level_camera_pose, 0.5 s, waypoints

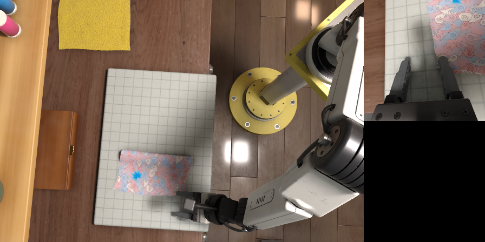R 3 855 -112, -78 62 3, 7 3 100, 40. Camera 896, 1 99 12, 100 -1 0
R501714222422562503507503600040

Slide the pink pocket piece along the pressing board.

R501710222422563503507503600040
